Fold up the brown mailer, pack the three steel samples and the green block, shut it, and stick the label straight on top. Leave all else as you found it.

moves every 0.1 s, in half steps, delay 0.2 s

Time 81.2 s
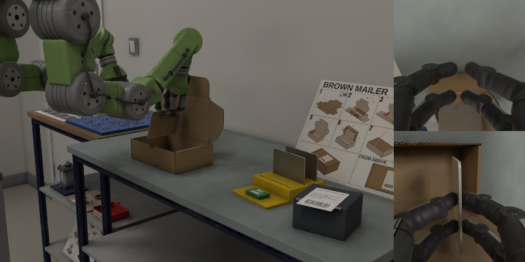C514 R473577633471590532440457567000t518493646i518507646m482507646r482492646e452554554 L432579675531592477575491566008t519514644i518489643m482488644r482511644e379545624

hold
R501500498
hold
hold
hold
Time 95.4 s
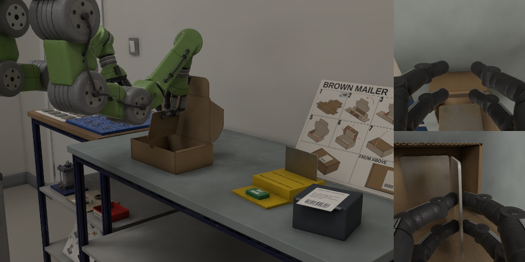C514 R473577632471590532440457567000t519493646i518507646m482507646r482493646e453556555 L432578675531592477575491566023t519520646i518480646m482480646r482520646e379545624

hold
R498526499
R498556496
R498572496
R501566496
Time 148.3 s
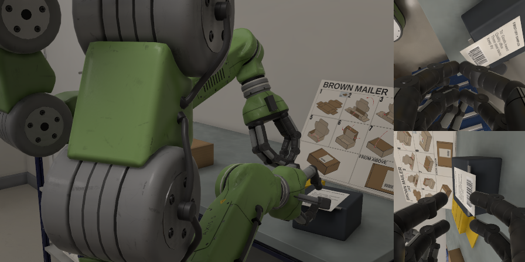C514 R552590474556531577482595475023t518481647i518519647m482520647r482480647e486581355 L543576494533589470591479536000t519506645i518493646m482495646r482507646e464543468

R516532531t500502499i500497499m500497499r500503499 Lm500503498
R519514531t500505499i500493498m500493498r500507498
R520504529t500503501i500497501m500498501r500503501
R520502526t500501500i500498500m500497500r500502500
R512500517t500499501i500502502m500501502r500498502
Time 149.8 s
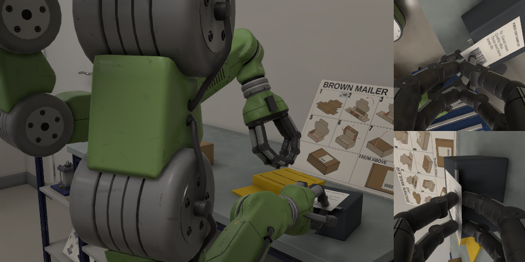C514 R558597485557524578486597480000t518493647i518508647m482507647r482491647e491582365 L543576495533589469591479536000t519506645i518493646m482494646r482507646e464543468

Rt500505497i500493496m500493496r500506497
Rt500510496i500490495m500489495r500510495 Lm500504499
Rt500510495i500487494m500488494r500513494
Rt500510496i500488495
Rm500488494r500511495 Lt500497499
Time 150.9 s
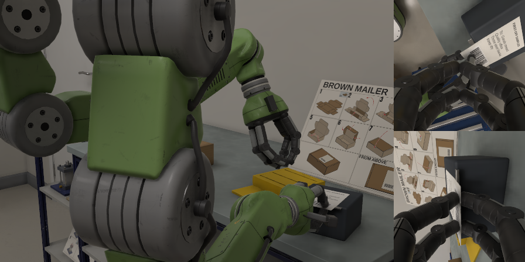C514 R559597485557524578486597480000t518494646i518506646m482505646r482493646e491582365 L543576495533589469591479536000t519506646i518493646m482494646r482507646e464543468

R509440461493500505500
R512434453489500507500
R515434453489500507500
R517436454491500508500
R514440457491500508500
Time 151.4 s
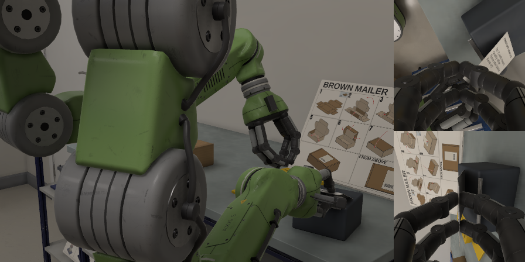C514 R560584477556531577482595475000t518494646i518505646m482505646r482493646e489580362 L542576494533589469591479536000t519506646i518493646m482494646r482507646e464543468

R508462471493500505500 Li500503498
R502484488
hold
hold
hold
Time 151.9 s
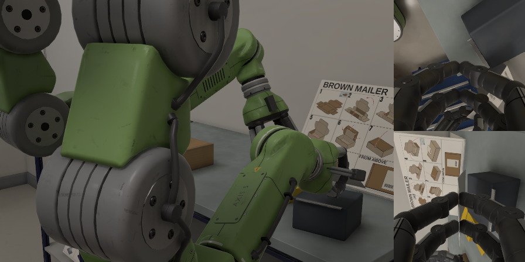C514 R563575470554537575478593470000t518494646i518505646m482505646r482493646e490578362 L543576494533589469591479536000t519506646i518493646m482494646r482507646e464543468

B502504502
B505510505
B509518509
R498500506 B513525513
R497500507498500499500 B517532516
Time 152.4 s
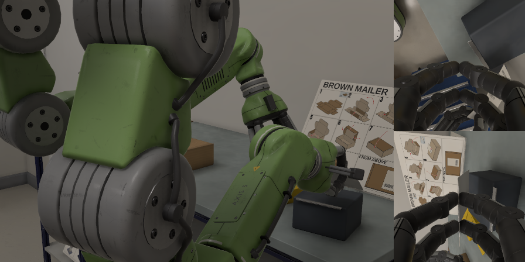C514 R562575473553537576478593470000t518494646i518505646m482505646r482493646e489578367 L541575497533590470591479537000t519506645i518493646m482494646r482507646e463543472

B520539520
B523545523
B526550526
B528555528
B530559530
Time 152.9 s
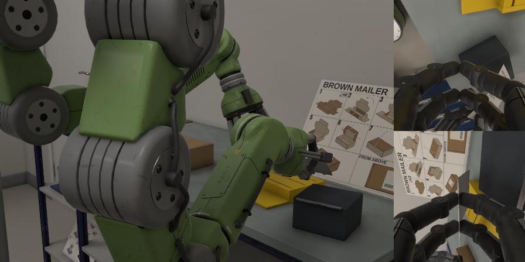C514 R552575503548537579480593468000t518494646i518505646m482505646r482493646e486578393 L529576525535590472588479543000t519506645i518493646m482494646r482507646e452543496

B531562531
B532565533
Lt500498499 B533567534
B534567534
B533567534
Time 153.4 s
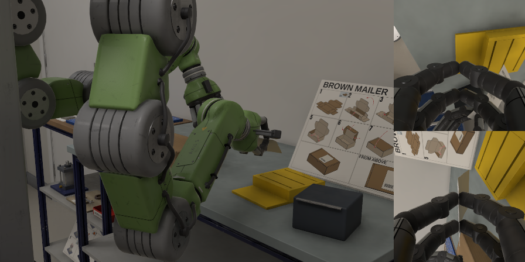C514 R533575544540537584484593467000t518494646i518505646m482505646r482493646e479578425 L508576564537590476583479552000t519506645i518493646m482494646r482507646e436543524

Rt500510495m500489495 B532566533
B532564532
B531561531
B529557529
B527553527
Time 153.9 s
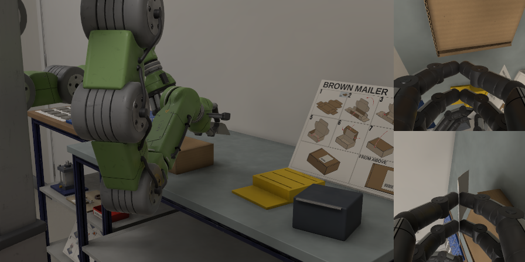C514 R504575591530537588488593465000t518494646i518506646m482505646r482493646e466578466 L478576608540589480576479561000t519506645i518493646m482494646r482507646e411543559

B524548524
B521542522
B518535518
B515528515
B511521511
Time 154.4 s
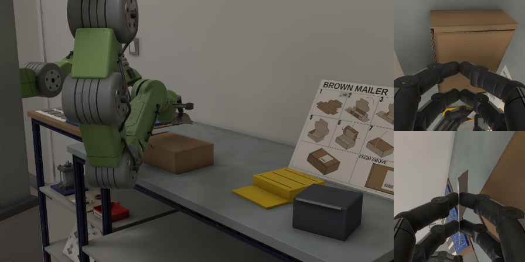C514 R476575627521537590492593464000t518494646i518506646m482505646r482493646e450578500 L448576642542589484570479569000t519506645i518493646m482494646r482507646e385543587

B508514507
B504507503
hold
hold
hold
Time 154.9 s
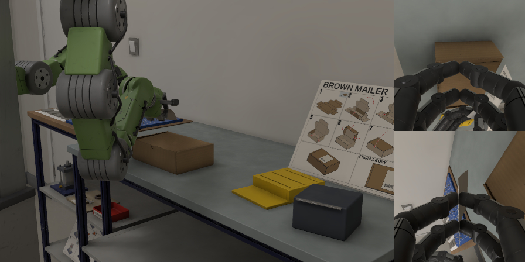C514 R468575637518537591493593463000t518494646i518506646m482505646r482493646e446578508 L439576651543589486568479571000t519506645i518493646m482494646r482507646e379543593

hold
hold
R499502489498516499500 L524500499497502503500
R499504476497532500500 L551498495497504507500
R501504467497538500500 L569496491497504510500
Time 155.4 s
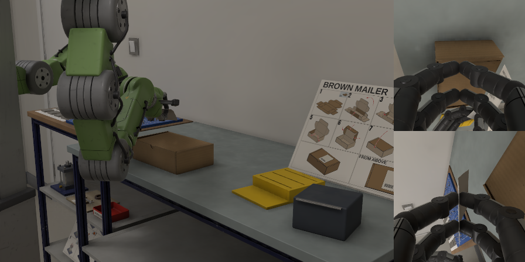C514 R468575636519537591492593463000t518494646i518506646m482505646r482493646e446578508 L440576650542590486568479571000t519506645i518493646m482494646r482507646e381542594

R502502468498540499500 L569498491497504510500
R504504470498540499500 L567498490498504509500
R501504470497540500500 L566498492498504509500
R501504470496540499500 L565498493498504509500
R500504472497540500500 L566498492498504509500
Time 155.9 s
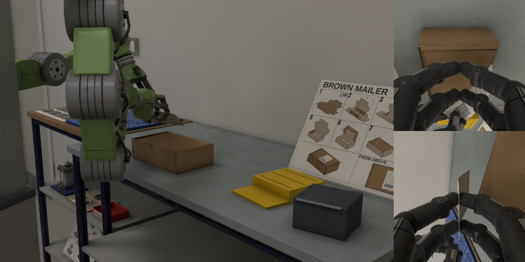C514 R470577629548539579481592466000t518494646i518506646m482505646r482493646e446578508 L457576649533592480572488568000t519506645i518493646m482494646r482507646e393535600

R500510477497534500500 L570502480500502510500
R501518483497526500500 L575506465503502513500
R500528490497514500500 L576510451504500514500
R499532494497506503500 L573516446507500513500
R497536495495502506500 L553528450511500514500
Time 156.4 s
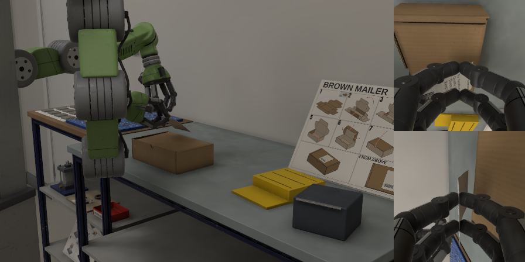C514 R470579623567541562472591470000t518494646i518506646m482505646r482493646e444578512 L473577645524595478575496566000t519506645i518493646m482494646r482507646e405528602

R492538491491500508500 L532540461514500514500
R488538490488498511500 L509552474516498515500
R486534489487498513500 L495556483517498514500
R491522492492500509500 L493550489516500513500
R494510495 L494542492512500510500
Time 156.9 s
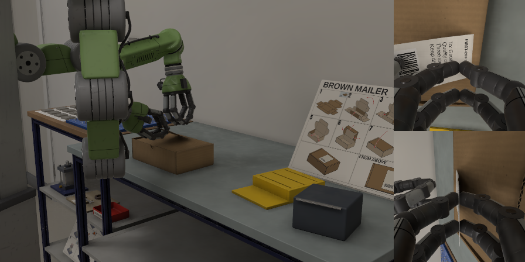C514 R469589621566548558466588466000t518494646i518506646m482505646r482493646e444578512 L484586635510599487575501566000t519506645i518493646m482494646r482507646e416528596

L497536495514500509500
L495534496511500509500e510506488
Re499498502 L497522495506500505500e508496494
Lt500495498i500509497m500508496r500492496
Lt500491497i500513495m500513494r500487495
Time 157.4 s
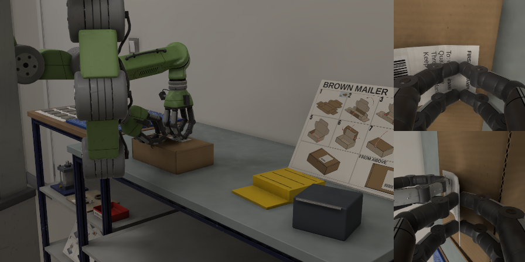C514 R468592620564553556463585463000t518494646i518506646m482505646r482493646e444578512 L483596634501600500575500566000t519506645i518493645m482495646r482507646e419532591

L495518496499500502500
Rt500507496i500491496m500492497r500508496 Li500513495
Rt500503499i500497499m500497499r500503499 Lt500491497i500514495
Rt500499500i500501500m500501500r500499500
Rt500499500m500501500r500499500
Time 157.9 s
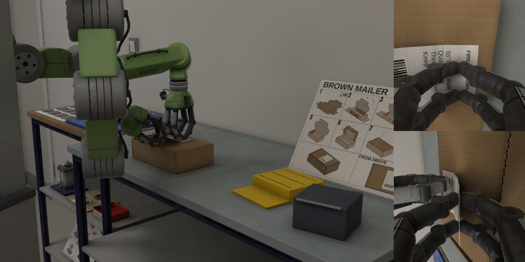C514 R468592620564553556463585463000t518494646i518506646m482505646r482493646e444578512 L484596634501600501575499566000t519504645i518493646m482495645r482506645e419532591

Rt500498500i500502500m500502500r500498500 Lm500513494r500488495
Rt500497500i500503500m500502500r500498500 Lt500491496i500515494m500514494
Rt500494500i500507500m500506500r500494500
Rt500492500i500510500m500509500r500493500
Ri500510499
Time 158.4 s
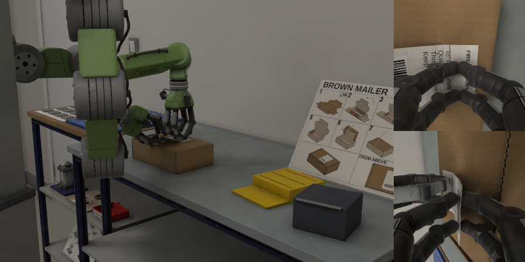C514 R468592620564553556463585463002t518491646i518509647m482508646r482490646e444578512 L484596634500600501575499566000t519504646i518493646m482495646r482506646e419532591

Ri500508499
Rm500504500
Ri500506500r500499500e500506503
Re499514507
Rm500503501
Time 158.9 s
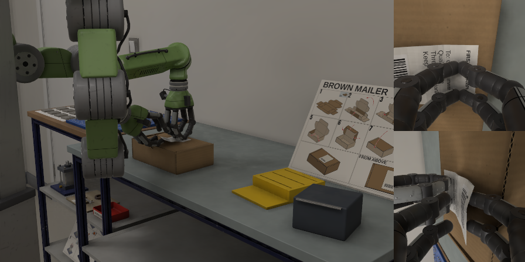C514 R468592620564552557463585463017t518483646i518517646m482515646r482484646e444578512 L484596634500600501575499566000t519504646i518493646m482495646r482506646e419532591

Ri500505501m500504501
R500500500500500500500 L500500500500500500500
Rm500503501
Rm500503501
Ri500503501 Lr500487494
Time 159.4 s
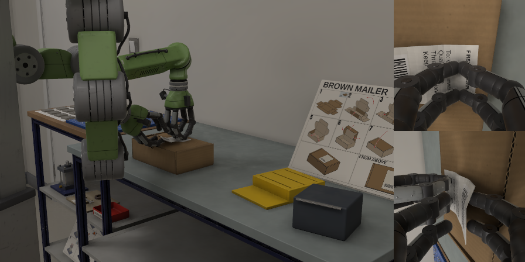C514 R468591621564552557463585463018t518483646i518518646m482516646r482483646e444579513 L484596634500600501575499566000t519504646i518494646m482495646r482506646e419532591

Ri500503502m500502501
Rt500499500m500503501r500499500
R497502495500492500500 Lt500483491i500525486m500524486r500477487
R498502490499480502500 Lt500475485i500536476m500534476r500466477
R496502486499474502500 L497506497t500473483i500538473m500536474r500464475
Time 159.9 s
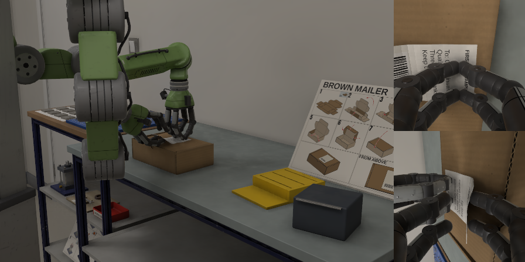C514 R469591621564552557463585463020t518483646i518519647m482518647r482483646e444579513 L484596634500600501575499566000t519504646i518494646m482495646r482506646e419532591

R494502485500476500500i500501500 L495514496497500500500
R490502484500482497500 L495518496
R485502483498490499500i500500499m500502500
R484502482i500499498
R482500480500498500500i500499497m500499499
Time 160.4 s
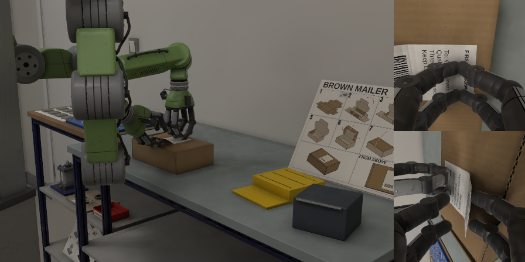C514 R467591619552553567470585457022t518482646i518520649m482519647r482483646e446580504 L484596634500600501575499566000t519503646i518494646m482496646r482505645e419532591

R481500479500498500500i500499497
R478500480499496502500i500499496
R481498482m500499500
R487498487
Ri500501500
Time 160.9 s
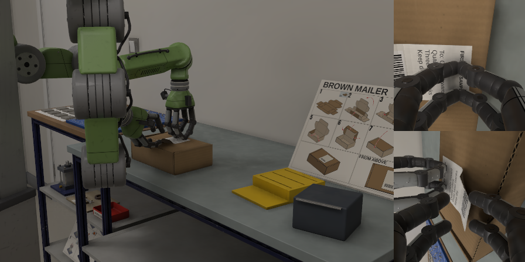C514 R465592616550552569472585456019t518482646i518518648m482519646r482483646e447580500 L484596634500600501575499566000t519503645i518494646m482496646r482505645e419532591

Ri500500501
hold
hold
hold
R497500500
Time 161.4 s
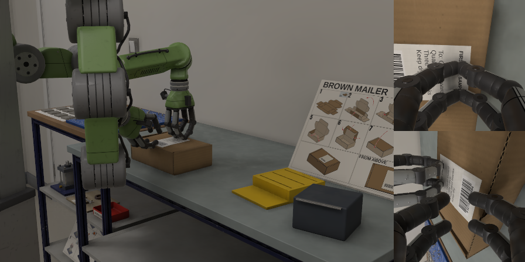C514 R463591615549553569471585455019t518482646i518518646m482518647r482483646e447579499 L484596634501600501575499566000t519503646i518494646m482496646r482505645e419532591

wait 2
R499498494t500499500i500501500m500501500r500499500 L493516497
R506488458r500498500 L493506497
R515478422497498500500t500497500i500503500m500503500r500497500 L491494495
R536468405492496504500t500497500i500503500m500503500r500497500 L487488487
R556462412488496508500t500497500i500503500m500503500r500497500 L485484480498502499500
R567458421483498512500t500496500i500505500m500504500r500495500 L476488473
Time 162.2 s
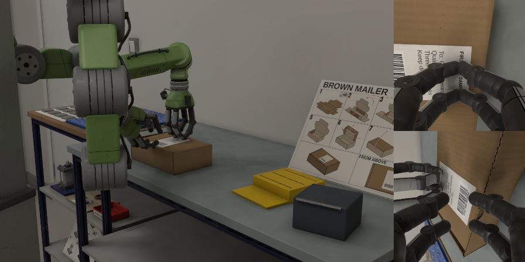C514 R464590607549554569471584454022t518481646i518519646m482519647r482481646e449578492 L484596634500600500575500566000t519503646i518494646m482496646r482505645e419532591

R569456427479500514500i500503500r500497500 L470492470500502500500
R570452433476502514500t500494500i500506500m500506500r500494500 L461500468
R566454441477504515500 L460504467
R543470463485504509500 L472512477
R517488485493502502500 L488518490t499477485i500535476m500532477r500468478
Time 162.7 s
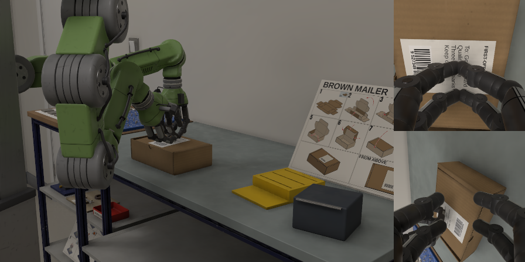C514 R481579587540569560464573442033t518475647i518524646m482524647r482476646e441572482 L478593627501600501576499565000t519503646i518494646m482496646r482505645e412537586

R503498497 L495522496t499484490i500526485m500524485r500477486
L497520497t500491494i500517491m500514491r500486492
L495502496
L492486494t500480488i500530481m500528481r500472482
L475482480t500474483i500536474m500535474r500465475
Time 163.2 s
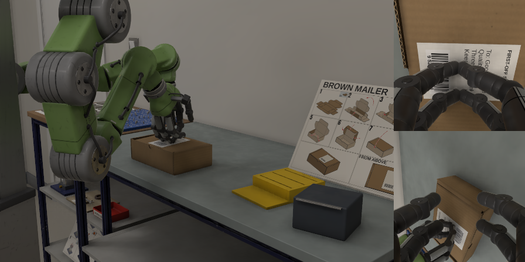C514 R486576582538574555460567437040t518472647i518528646m482528647r482472646e438571487 L474596624500600501576499565000t519504645i518494646m482496645r482506645e409541583

L458488466t500474484m500535475
R495498496 L464506468i500537474
R495498496500500500500 L481516485m500535475
L494522495t499474484m500536475r500465476
L497520500
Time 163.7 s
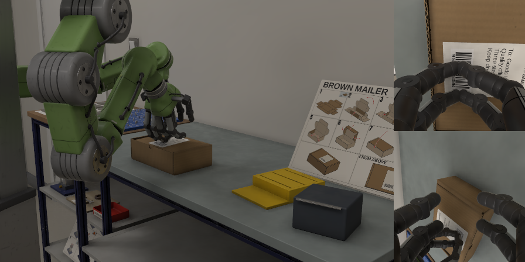C514 R486576582538574555460567437040t518472647i518528646m482528647r482472646e438571487 L469595619501600501576499565000t519503645i518494646m482496645r482505645e403543579

R500500500 L498496499
L495472503497502500500t500475484m500535475r500465476
L479440526491502492500t500483490i500528483m500526484r500474484
L458422551487500484500t500495497i500512494m500509495r500489495
L438434570486500476500t500510501i500493500m500491501r500507501
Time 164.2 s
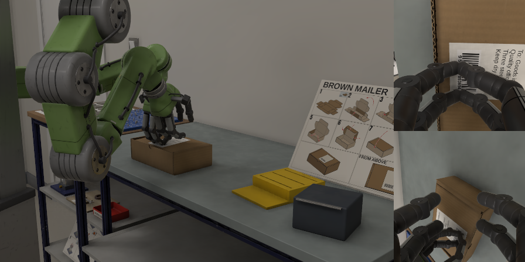C514 R487576582538574555460567437040t518472647i518528646m482528647r482472646e438571487 L468593619500600499577500564000t518503645i518494646m482496645r482506645e402542580

L424454580486502470500t500505501i500497501m500495501r500503501
L419470587487504469500t500509501i500491501m500491501r500508501
L421474588489504466500t500504501i500496501m500495501r500504501
L424478588489504466500t500508500i500492500m500491500r500509500
L429480581490502468500t500511500i500489500m500488500r500512500
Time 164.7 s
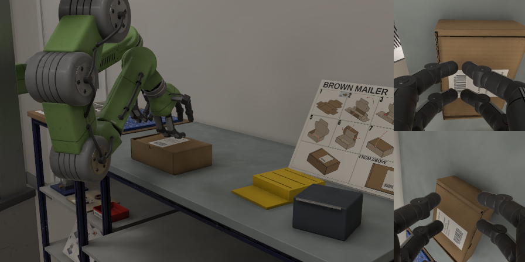C514 R486576582538574555460567437040t518472647i518528646m482528647r482472646e438571487 L453580636521597488576491564005t518511647i518490646m482490646r482510646e391539588

L453484552494502479500t500513500i500486500m500486500r500514500
hold
L497498497t500505500
hold
hold
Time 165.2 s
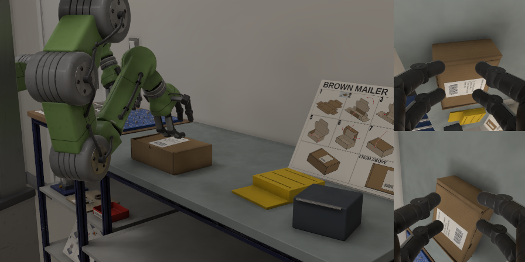C514 R486576582538574555460567437040t518472647i518528646m482528647r482472646e438571487 L440576652541589480575479563037t518527647i518474647m482473647r482526646e381539597

hold
hold
hold
R498498496
hold
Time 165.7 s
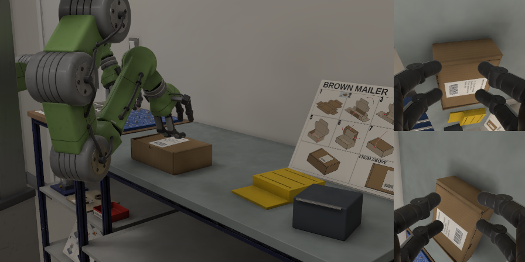C514 R486576582538574555460567437040t518472647i518528646m482528647r482472646e438571487 L440576652541589481575479563039t518528647i518472647m482472647r482528646e381539597

hold
hold
hold
hold
hold
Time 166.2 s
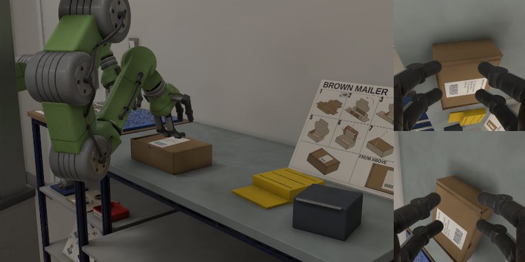C514 R486576581538574555460567437040t518472647i518528646m482528647r482472646e438571487 L440576652541589481575479563039t518528647i518472647m482472647r482528646e381539597

hold
hold
hold
hold
hold
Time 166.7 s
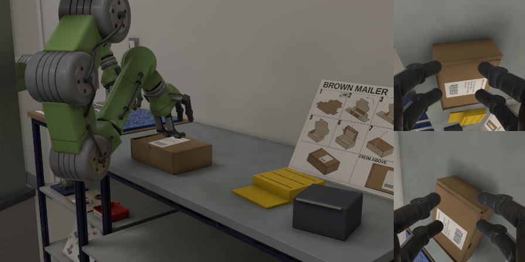C514 R486576581538574555460567437040t518472647i518528646m482528647r482472646e438571487 L440576652541589481575479563039t518528647i518472647m482472647r482528646e381539597

done
